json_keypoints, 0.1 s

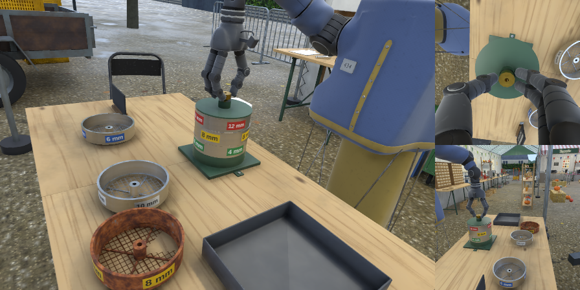R 656 -36 216, -1 1 -100, 97 23 -1, 34, tips 0 -31 176, 15 25 177, -15 26 178. Camera 1049 622 445, -45 -76 -46, -88 46 9
{"arm": {"points": [657.9, -37.7, 336.0, 630.2, -42.5, 216.3, 682.4, -30.2, 215.7], "thumb": [0.0, -30.8, 175.9], "index": [15.2, 24.6, 177.4], "middle": [-15.2, 26.2, 178.1]}}

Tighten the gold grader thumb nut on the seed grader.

{"arm": {"points": [657.2, -37.7, 335.7, 627.5, -48.0, 216.0, 684.6, -26.5, 215.5], "thumb": [0.0, -32.7, 176.9], "index": [15.2, 29.7, 178.4], "middle": [-15.2, 29.7, 178.0]}}
